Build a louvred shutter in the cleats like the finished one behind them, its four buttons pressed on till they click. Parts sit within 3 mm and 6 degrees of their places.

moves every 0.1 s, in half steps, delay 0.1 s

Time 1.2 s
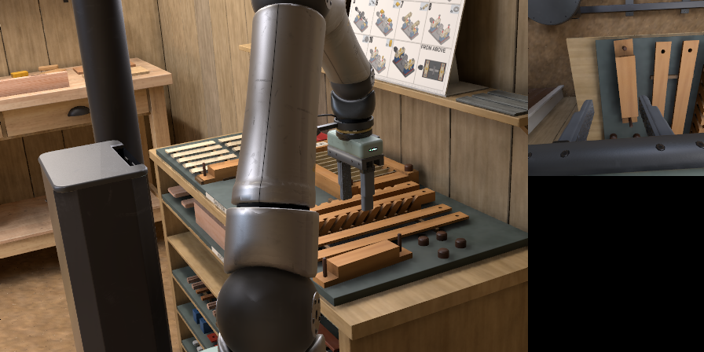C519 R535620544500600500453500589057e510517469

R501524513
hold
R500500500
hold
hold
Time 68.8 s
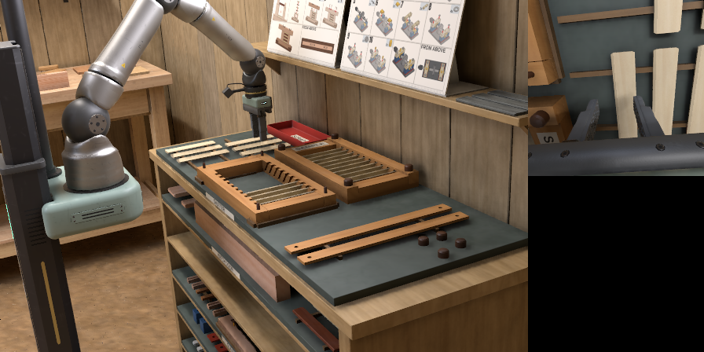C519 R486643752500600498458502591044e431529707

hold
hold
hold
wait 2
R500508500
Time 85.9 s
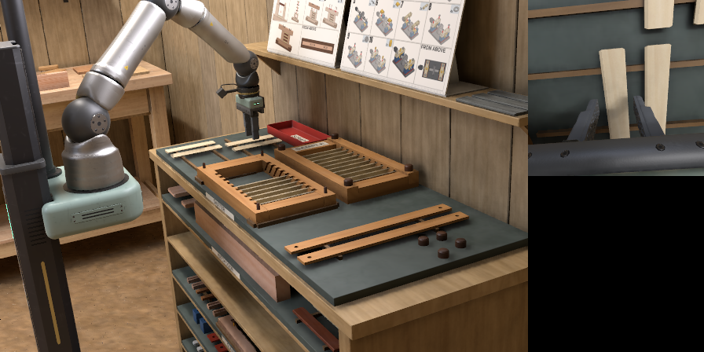C519 R480646767500600500458500591044e430534714

R500532500
R500522500
R500512500
hold
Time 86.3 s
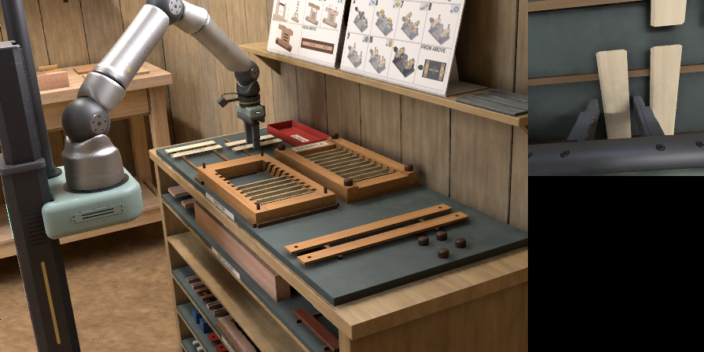C519 R480653767500600500458500591044e431536716

hold
hold
R501500498500500500460
R501500498500500500460
R500500500500500500465
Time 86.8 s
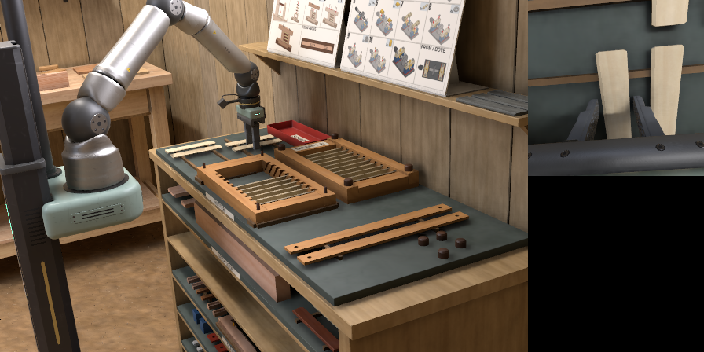C519 R480653766500600500458500591033e432536716

hold
R500490500
R500474500
R501450491495500497500
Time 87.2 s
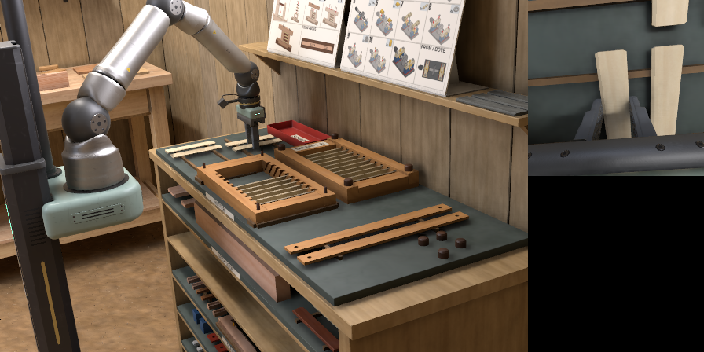C519 R480651767500600500458500591033e431535715

R502426475487500494500
R502422451479500491500
R506440418474500488500
R508466397474500488500
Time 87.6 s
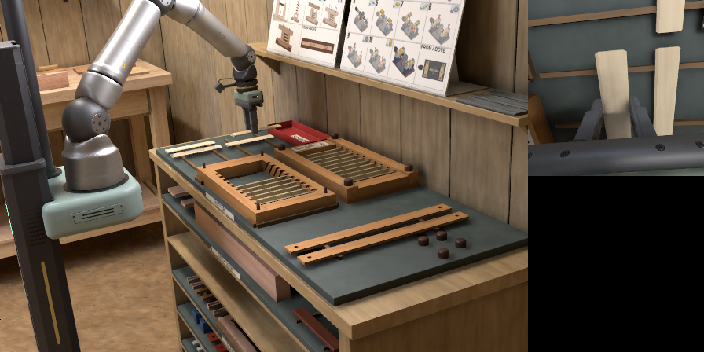C519 R480636758506599489458512590033e422526711

R508486387476500489500
R510498384476500489500
R509500386474500488500
R507500385474500488500
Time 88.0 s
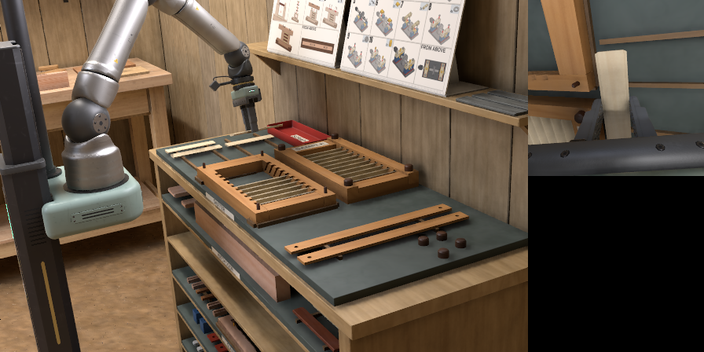C519 R482633733514595471460532586033e417521707

R507500385476500489500
R509500386476500489500
R508500387476500489500
R508500387476500489500
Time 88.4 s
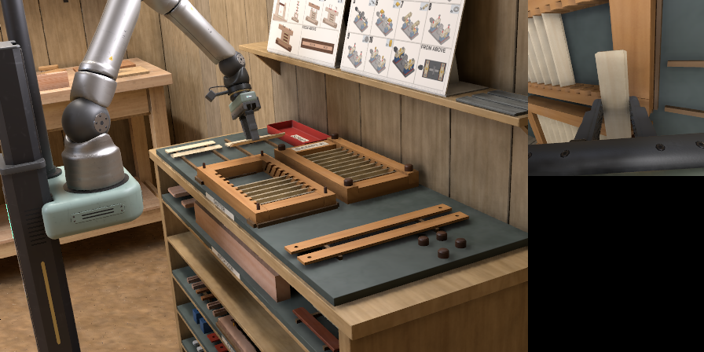C519 R483633708522586455463550578033e414518704

R508502387476500489500
R508502387476500489500
R508504387476500489500
R505514395479500488500e503524535
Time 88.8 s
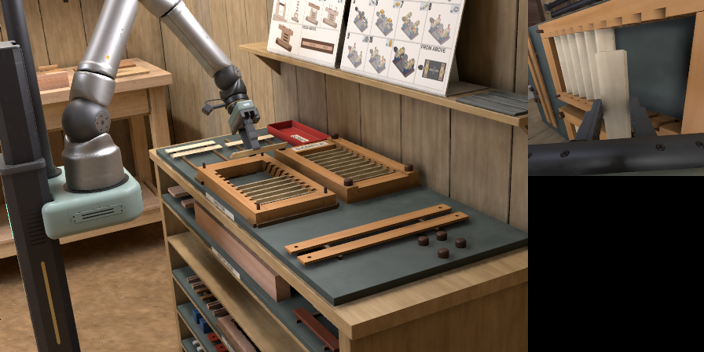C519 R484634682528575440468566568033e414519706

R502526410481500490500
R498532446484500492500
R493532488
R491524511
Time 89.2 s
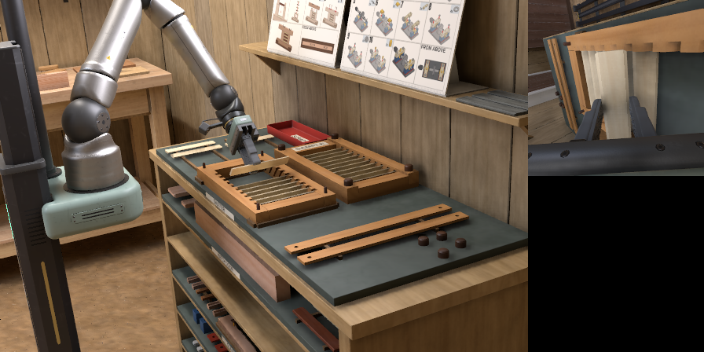C519 R484639666533564431473577558033e415527717

hold
hold
hold
R498506506
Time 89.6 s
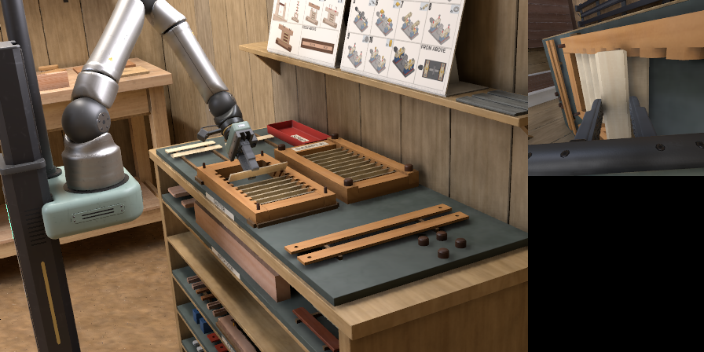C519 R483642668533564431473577558033e415528718

R497514512
R493520517
R491522518
R492522516
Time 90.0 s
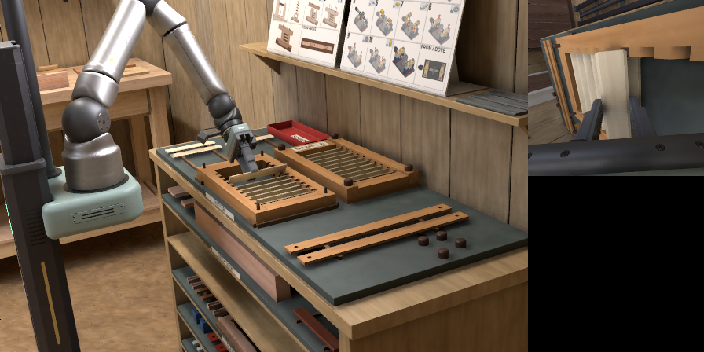C519 R482645671533564431473577558033e416531721

R493518514
R496510509
R499504502
hold
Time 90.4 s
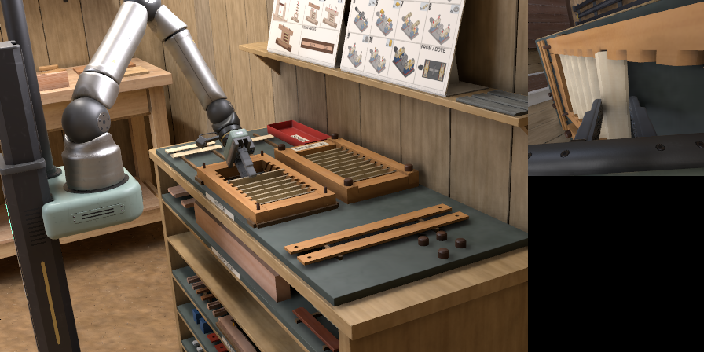C519 R481648673533564431473577558033e416533723

hold
R500500500500500500511
hold
hold
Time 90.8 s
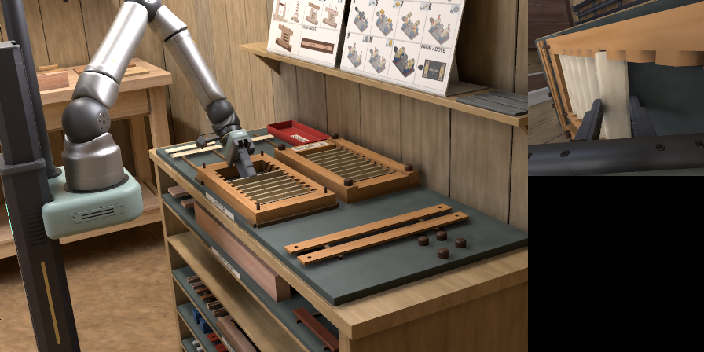C519 R481648673533564431473577558044e416533723

hold
R499498502
R495488511
R489476524
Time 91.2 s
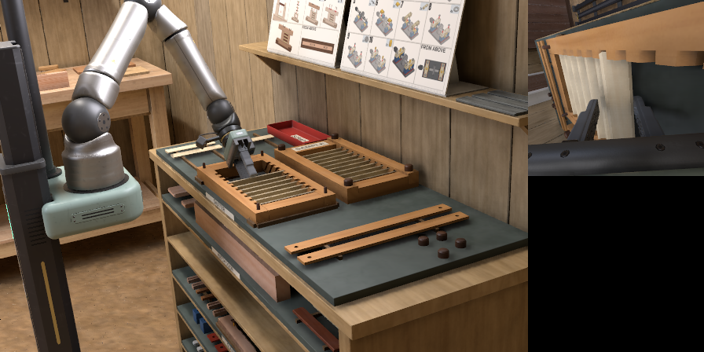C519 R481648673533564431473577558044e415532722

R481454540507500504500
R472438553514500507500
R459448569522500510500
R450470587526500512500
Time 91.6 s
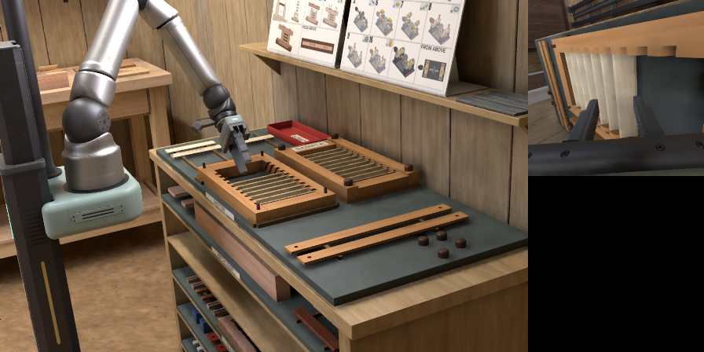C519 R476637683531571436470571564044e408519709

R446486596524502514500
R443498597524502514500
R444502599526500512500
R444502599526500512500
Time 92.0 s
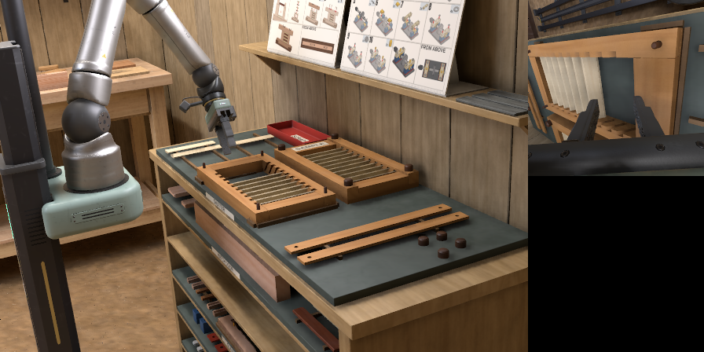C519 R464634705523584451464554576044e403513702

R442502598524500514500
R444502599524500514500
R443502601527500513500
R443506601527500513500
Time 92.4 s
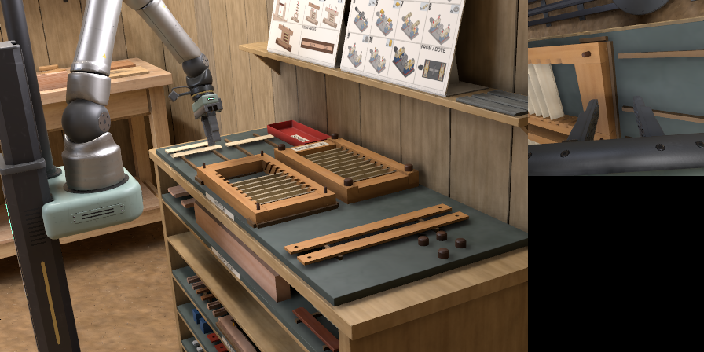C519 R451634727515594468460535585044e401512701

R444512599527500513500
R445522598524502514500
R447532594524502514500
R451538585526500512500
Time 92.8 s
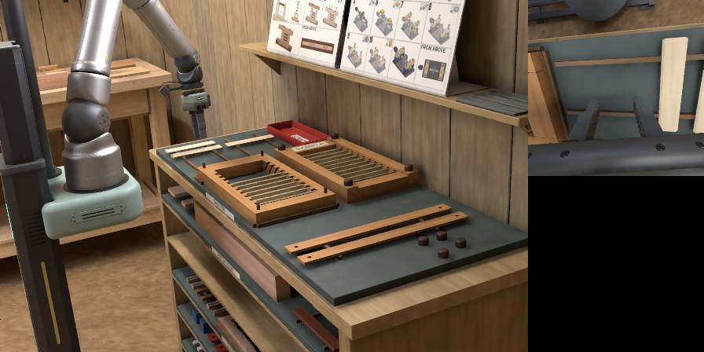C519 R439637749505599487458514590044e402514705

R465532561519500508500
R479524539513500506500
R490514519
hold
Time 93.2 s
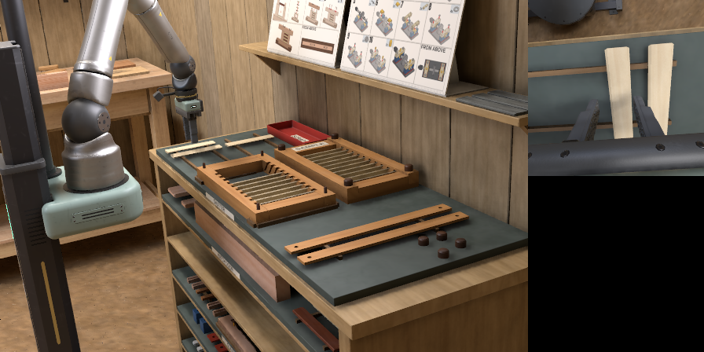C519 R432643761500600499457500590044e404517708

hold
hold
hold
hold
R500508500
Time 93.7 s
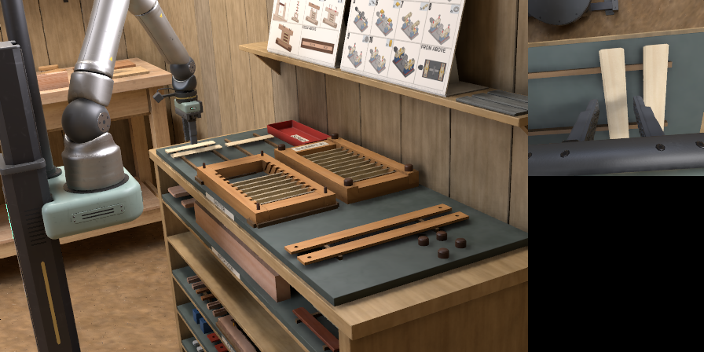C519 R432643761500600500457500590044e404517708

R500518500
R501532498
R503538499
R501532498
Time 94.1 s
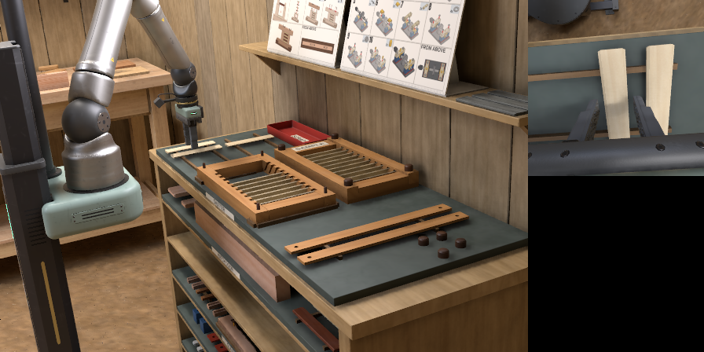C519 R432650761500600500457500590044e406520712

R500522500
hold
R500504500
R500500500
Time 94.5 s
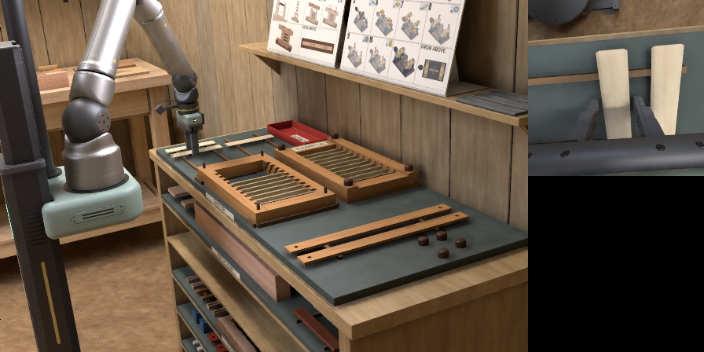C519 R432653761500600500457500590044e407521714

hold
R500500500500500500460
R500500500500500500460
R500500500500500500467
hold
